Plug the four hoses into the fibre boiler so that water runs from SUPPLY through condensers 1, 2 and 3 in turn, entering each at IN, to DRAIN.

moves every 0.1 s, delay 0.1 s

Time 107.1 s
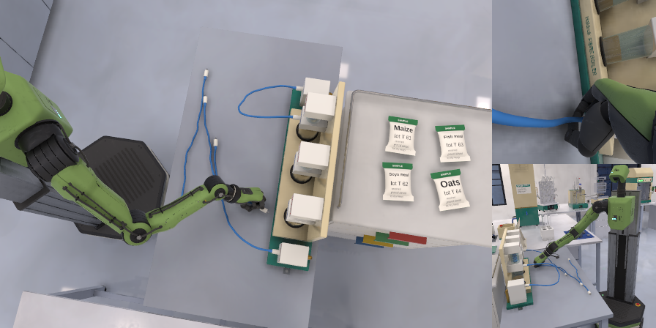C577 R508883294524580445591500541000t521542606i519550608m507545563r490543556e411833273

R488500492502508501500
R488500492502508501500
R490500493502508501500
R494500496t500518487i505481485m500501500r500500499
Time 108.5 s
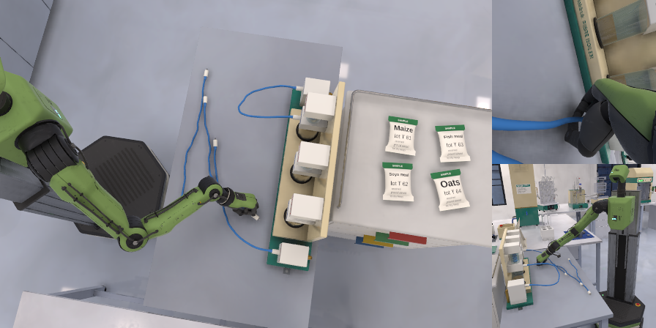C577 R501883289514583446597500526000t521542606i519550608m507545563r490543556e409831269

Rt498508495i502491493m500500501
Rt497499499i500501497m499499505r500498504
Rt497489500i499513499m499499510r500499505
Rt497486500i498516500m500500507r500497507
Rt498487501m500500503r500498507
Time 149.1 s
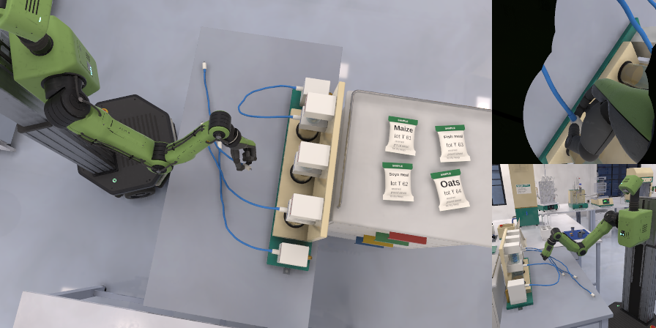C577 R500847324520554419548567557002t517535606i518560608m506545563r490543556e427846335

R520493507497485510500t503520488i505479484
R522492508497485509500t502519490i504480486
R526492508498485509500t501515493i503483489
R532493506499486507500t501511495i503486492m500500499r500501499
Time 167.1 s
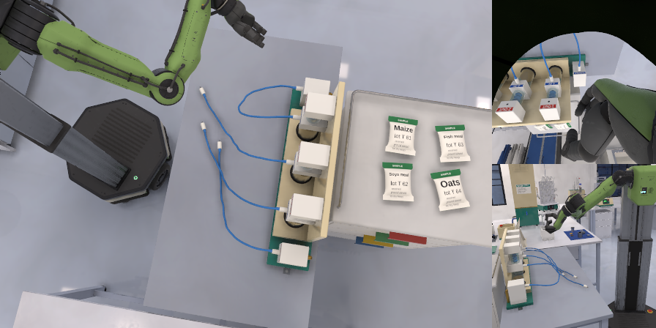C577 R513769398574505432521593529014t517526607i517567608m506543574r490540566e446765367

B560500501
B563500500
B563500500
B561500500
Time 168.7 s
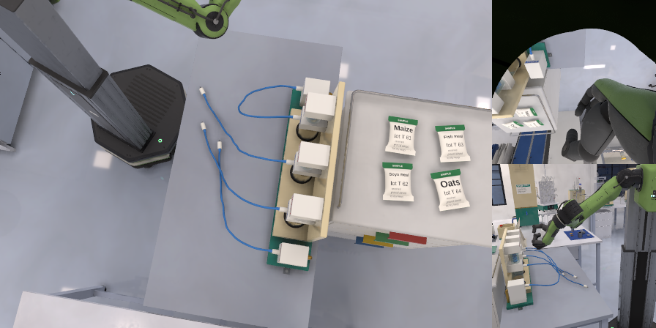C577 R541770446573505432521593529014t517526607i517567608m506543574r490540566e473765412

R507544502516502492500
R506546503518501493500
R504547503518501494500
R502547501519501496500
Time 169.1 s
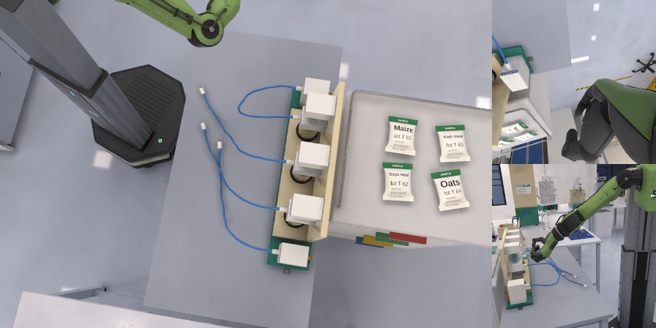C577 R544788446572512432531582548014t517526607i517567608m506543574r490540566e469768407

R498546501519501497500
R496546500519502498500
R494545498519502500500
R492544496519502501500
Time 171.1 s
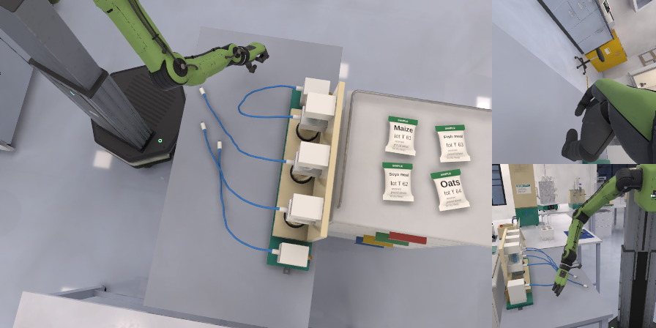C577 R510865428532593483553497585014t517526607i517567608m506543574r490540566e445770377

R471510481512507513500
R471508480512507513500
R471506480512507513500
R471504479511508514500
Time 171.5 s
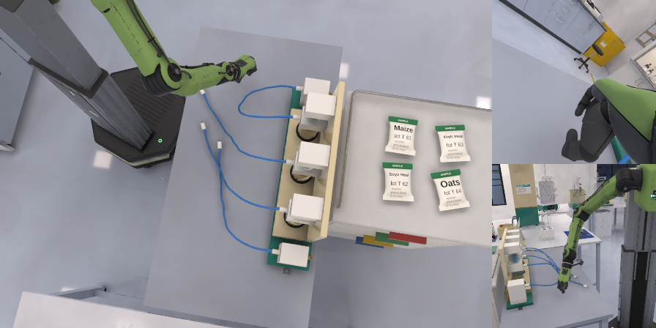C577 R496870421513599500562492578014t517526607i517567608m506543574r490540566e441768371

R471502479510508514500
R471500479510508514500
R471498479510508514500
R471496479510508515500
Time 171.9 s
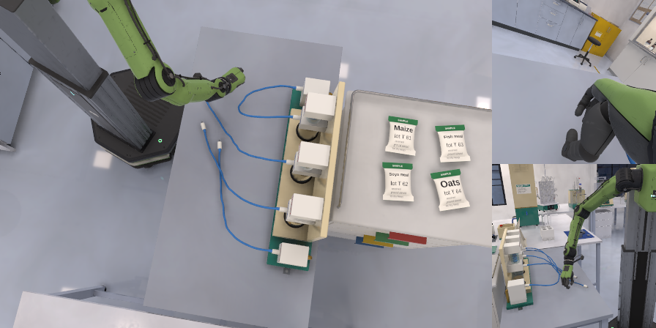C577 R483871412493599515573495569014t517526607i517567608m506543574r490540566e437765367

R472494479509508515500
R472493479508508515500
R473491478508508515500
R475490479508508514500
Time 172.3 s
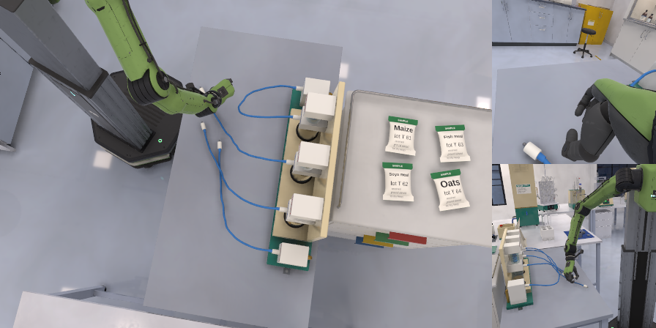C577 R471869404475592530581503559014t517526607i517567607m506543574r490540566e434761362

R484493487505505509500
hold
hold
hold
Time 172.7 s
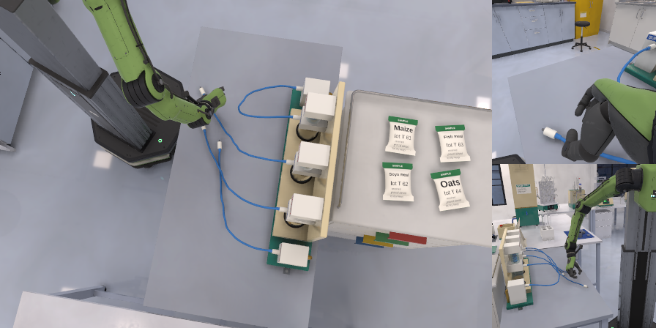C577 R463866398465585539584510553014t517526607i517567607m506543574r490540566e432758360

hold
R496511505501503497500
R492522510502505495500
R490524512502506495500
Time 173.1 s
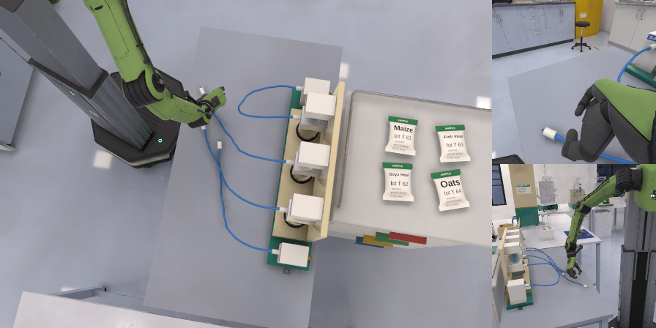C577 R463868399467585540585508552014t517526607i517567608m506543574r490540566e430760361

R490521512501505496500
R491519513501504497500
R492517512501503497500
R493515510499502498500
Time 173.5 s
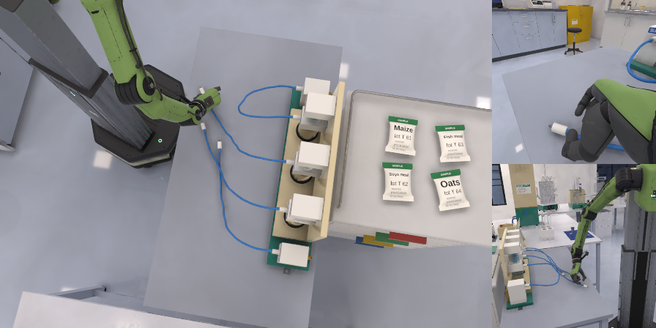C577 R459877405475586545589502546014t517526607i517567607m506543574r490540566e422771366

R494514508498502498500
R496512505497501498500
R498509503497500498500
hold
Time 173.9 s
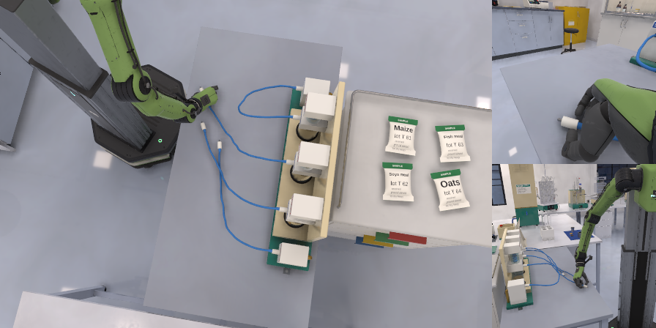C577 R457883408479588543590500543014t517526607i517567608m506543574r490540566e418777370

R499502500499500500500
Rt500505500i500495500
hold
R500501500
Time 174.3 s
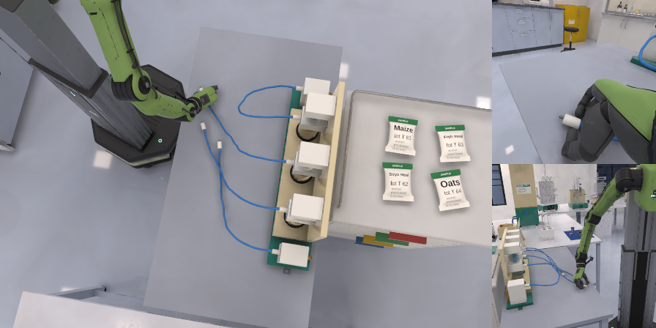C577 R457884408480589542590500544013t518527606i517567607m506543573r490540566e418777370

Ri500495500
Rt499497500
R499501500i500496500
Ri500496500
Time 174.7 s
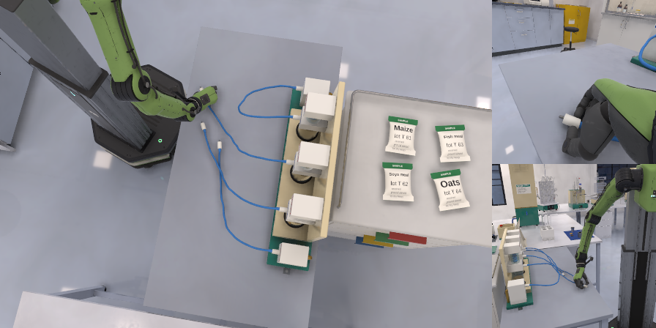C577 R457884408480589542590500544007t518530606i518561607m506543573r490540566e418777370

Ri500496501
Ri500496501
Ri500501500
Rt500507498i501495497m500500499r500500499
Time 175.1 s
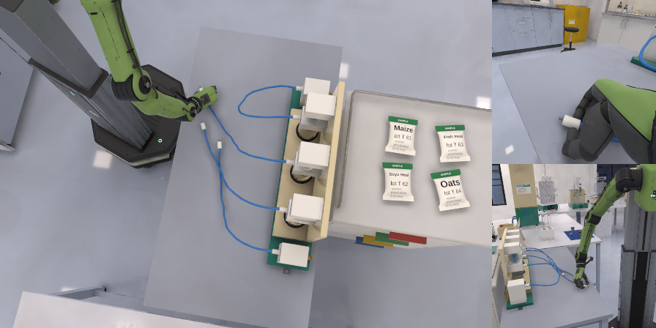C577 R457884409480589542590500544007t518528606i518557608m506543573r490540566e418777370

Rt501514495i502489493m500500497r500500497
Rt501518492i503485490m500500497
Rt501515493m500500497r500500497
Rt501516492i503483490m500500497r500500497
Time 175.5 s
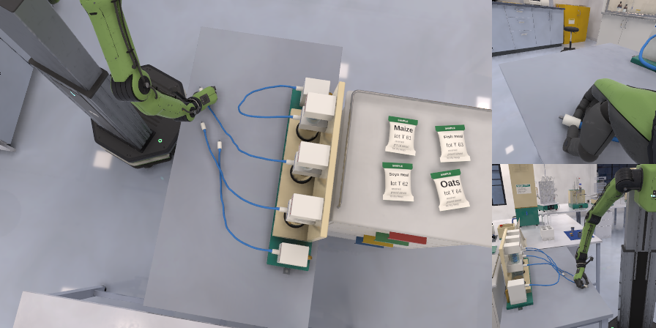C577 R456884408480589542590500544003t518532605i519557607m507543571r490540563e417777370

Rm500500497
Ri503483490m500500497r500500497
Rm500500497r500501497
hold
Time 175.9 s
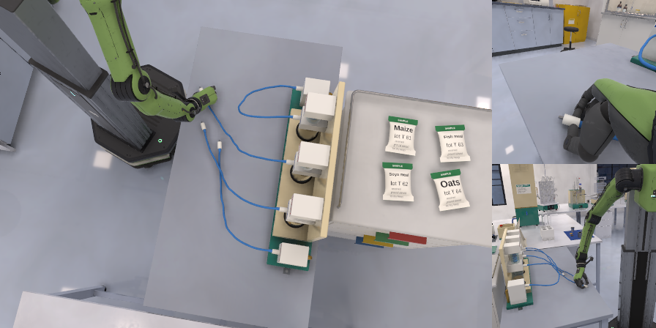C577 R456884408480589542590500543002t518533606i519557607m507544567r490540560e417777370

R499496499499499501500t502519489i505479487m500500497r500501498
R496489498499498502500t502519488i505479486m500501498r500501498
R498481502498499505500t502518489m500501498
R504475508495501507500t501513492i504482488m500501498r500501498
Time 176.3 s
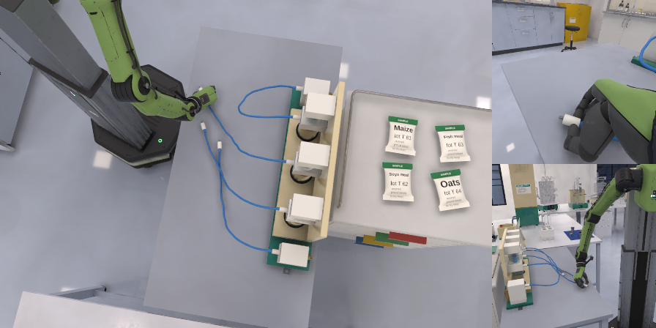C577 R456883408478589541589502545002t518534606i518557608m507544564r490542557e418775368

R515477514492505507500t500509495i503486492m500501498
R529484518490510505500t500510494i503484490r500501499
R538489518489513502500t501513493i504482489
R540491514488514499500t501515491i504480486m500500501
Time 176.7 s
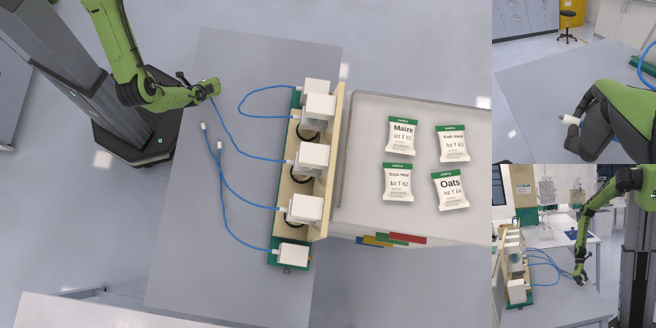C577 R462874413473590533592514537003t518533606i518558609m507545562r490543555e426765362

R538491509488515497500i504481487
R537490505488515496500i504480486
R536489503489515495500t502517490i505479485
R535488501490515494500t502519488i505477483
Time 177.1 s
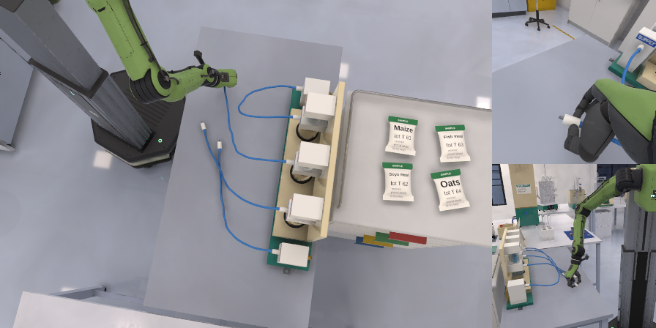C577 R479870417481596522598516514003t518534606i518557608m507545563r490543555e436763365

R534486499490515493500t502516491i505480486
R532485496490515493500t501511494i504484490m500500498r500501499
R530483495491515493500t501508496i503486492m500500499
R529481493491515492500t500507496i503487492
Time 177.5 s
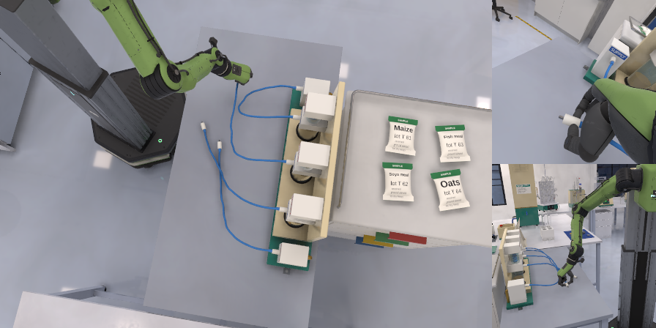C577 R493864416494599510599507489003t518534606i518557608m507545562r490543555e442763368

R528479493491515492500r500500501
R527479492492515492500t500509495m500500501
R525478490492515491500
R523477488493515491500t500507495
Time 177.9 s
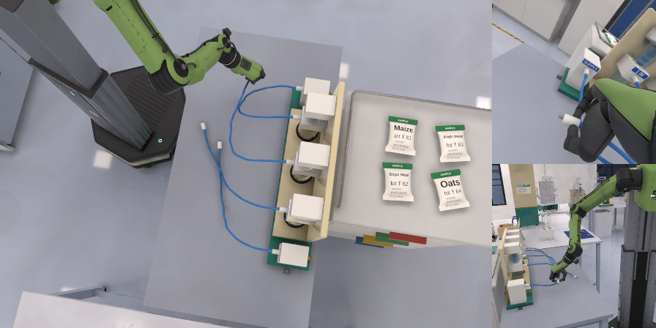C577 R506856412507600498594493467003t518533606i518557609m507545562r490544555e448763372

R521476488493515491500t500509495i503486491r500499500
R520475487493515491500t500508495
R518475487493515491500t500510494i503485490
R516474485493515490500t500509495i503486491
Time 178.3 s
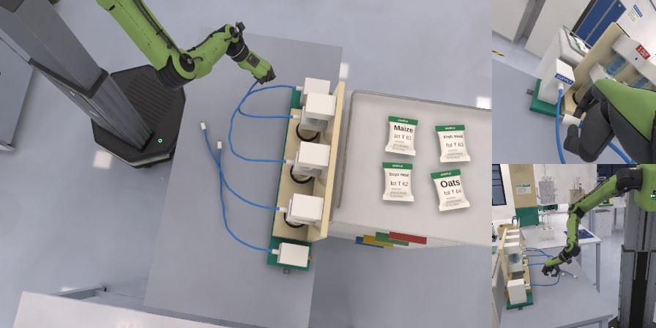C577 R515846406518597485582477448003t518533606i519557609m507545562r490543555e452762375

R514474485494515490500t500507496i502487492
R512475484494515490500
R511476483494516491500
R510476482494516491500
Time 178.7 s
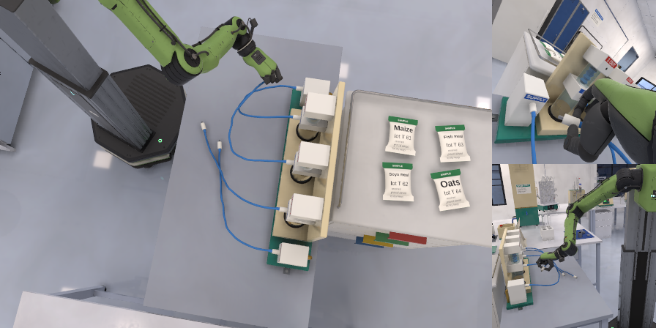C577 R522835399527592471565461434003t518533606i520557609m507545562r490543555e456761378

R508477481494515491500t500510494i500485490
R506478480494515490500t500507496i500487492
R504479478494516490500
R502480477494516491500
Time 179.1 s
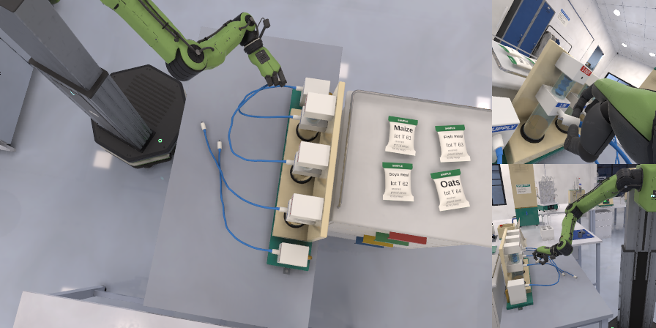C577 R526826391531585457542447426003t518533606i520557609m507545562r490543555e459761381

R501483476494516492500t500510494i503485490
R500486473494516492500t500507496i503487492
R501488471494516492500
R503488470494516492500
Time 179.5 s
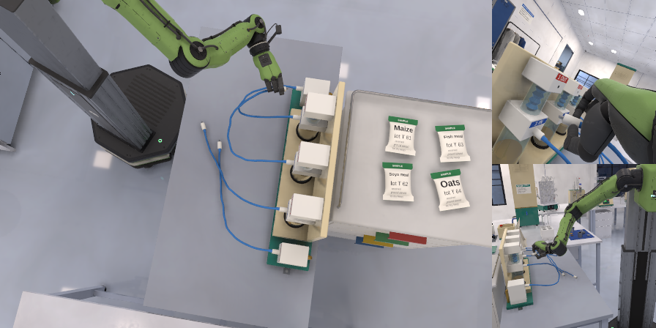C577 R526818380529576442516437424003t518533606i519557609m507545562r490543555e461762384

R509488473496515493500
R517488479500514495500
R517491486502510497500t500510495i504485490
Rt500512493i504483488
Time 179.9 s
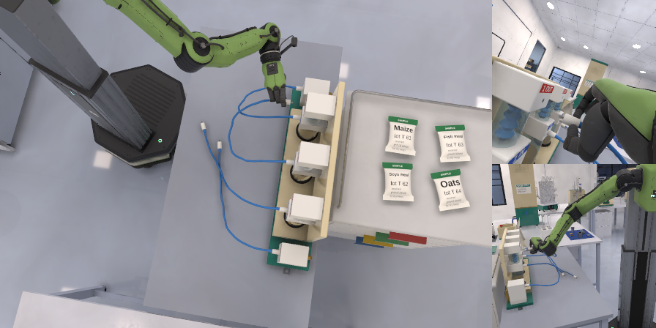C577 R530813368522571433492433426004t519533606i518557609m507545562r490543555e464762389

R501499499t500514492i504481487
Ri504482487
Rt500509495i503486490m500500499r500501499
Rt500507496i503487492r500501500
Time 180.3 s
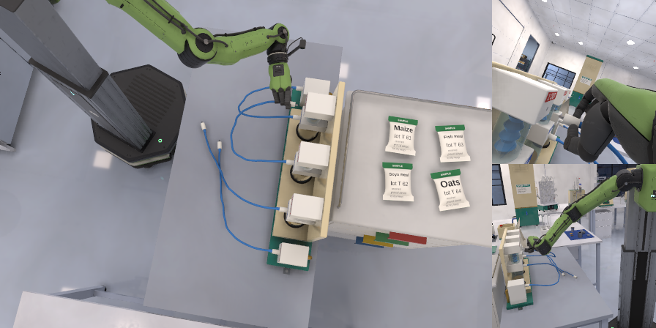C577 R532812366520572433489434426003t518533606i519557608m507545562r490543555e465762390

hold
R500499501m500500501r500500501
hold
R500499500
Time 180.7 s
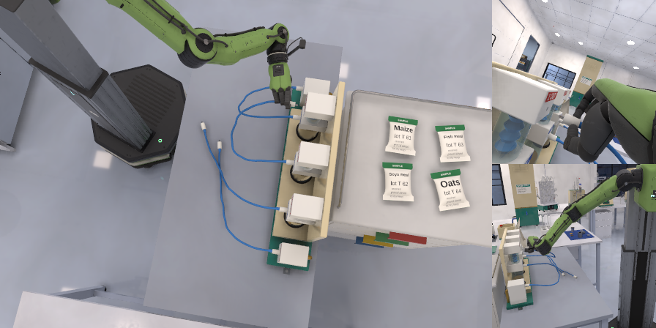C577 R533812367520572433489434426003t519533606i518557609m507545562r490544555e465762390

hold
hold
hold
hold
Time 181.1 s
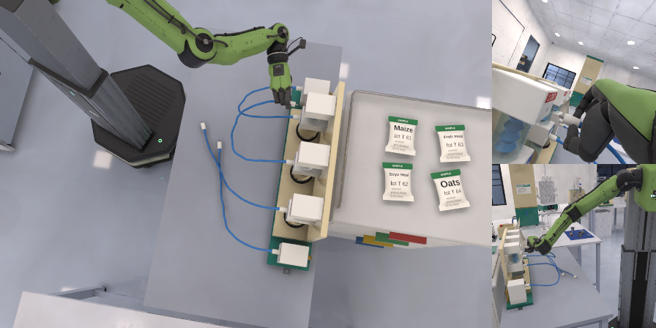C577 R533812367520572433489434426003t519533606i518557609m507545563r490544556e465762390

hold
hold
hold
hold
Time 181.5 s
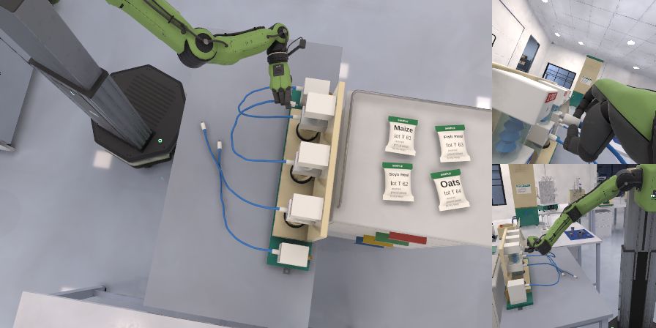C577 R533812367521572433489434426003t519533606i518557609m507545563r490544556e465762390

hold
hold
hold
hold
Rt498507496
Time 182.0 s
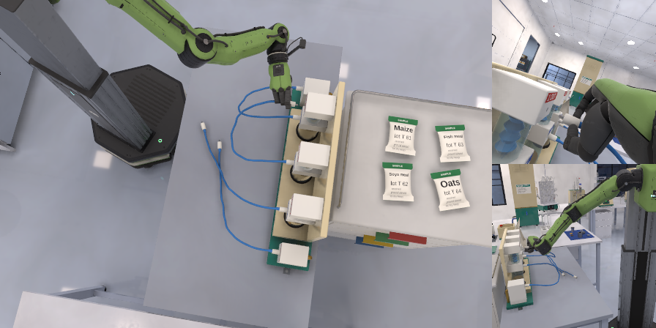C577 R533812367521572433489434426003t519533606i518557609m507545563r490544556e465762390

hold
hold
hold
hold
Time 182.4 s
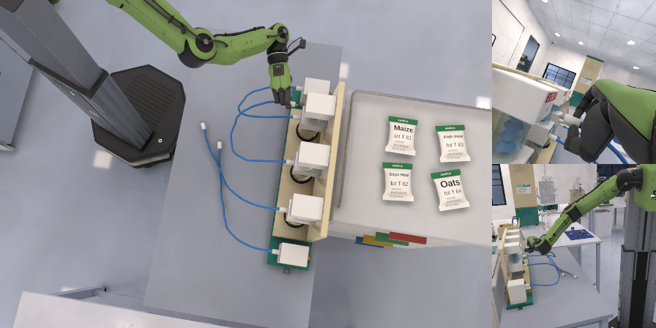C577 R533812367521572433489434426003t518533606i518557609m507545563r490544556e465762390

hold
hold
hold
hold
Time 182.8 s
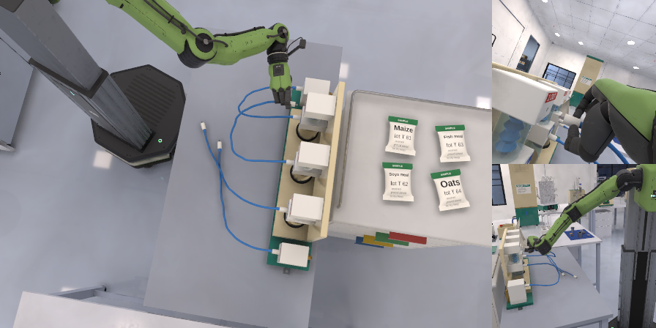C577 R533812367520572433489434426003t517533606i518557609m507545563r490544556e465762390

hold
hold
hold
hold
hold
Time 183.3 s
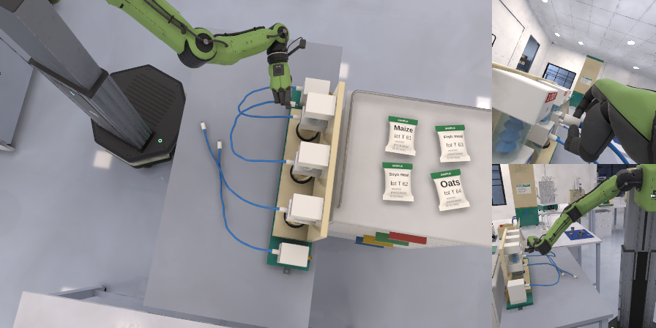C577 R533812367521572433489434426003t517533606i518557609m507545563r490544556e465762390

hold
hold
hold
hold
hold
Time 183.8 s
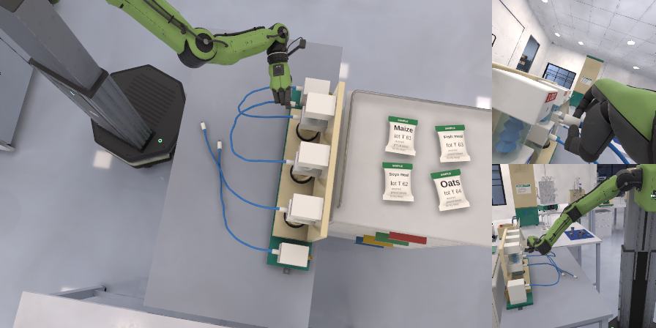C577 R533812367521572433489434426003t517533606i518557609m507545563r490544556e465762390

hold
hold
hold
hold
hold
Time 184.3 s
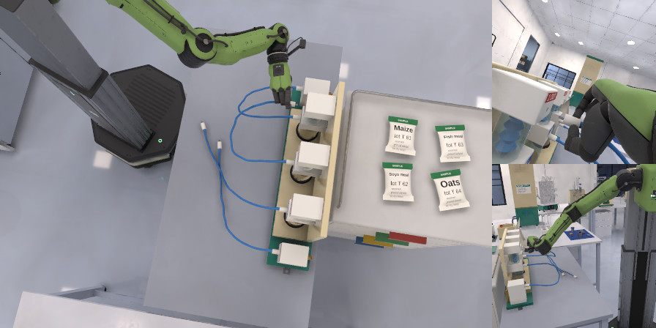C577 R533812367521572433489434426003t517533606i518557609m507545563r490544556e465762390

hold
hold
hold
hold
hold
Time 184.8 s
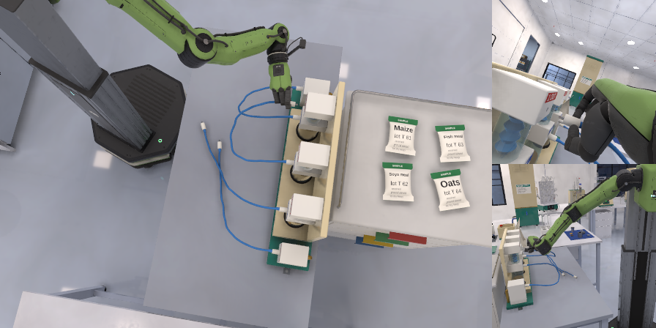C577 R533812367521572433489434426003t517533606i518557609m507545563r490544556e465762390

hold
hold
hold
hold
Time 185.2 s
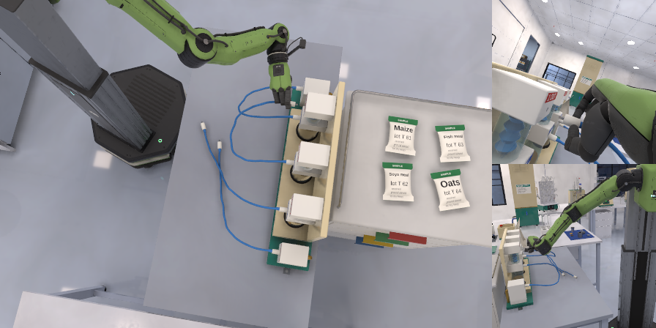C577 R533812367520572433489434426003t517533606i518557609m507545563r490544556e465762390

hold
hold
hold
hold
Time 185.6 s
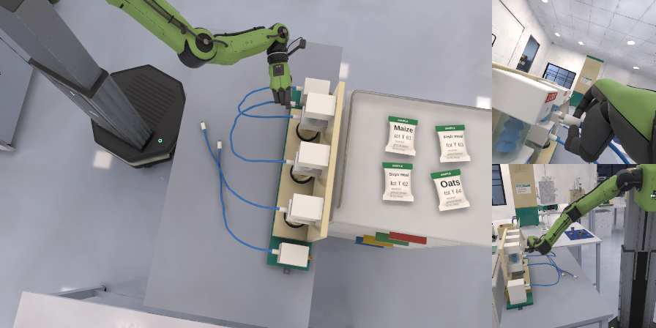C577 R533812367521572433489434426003t517533606i518557609m507545563r490544556e465762390

hold
hold
hold
Rt501506497i503486491
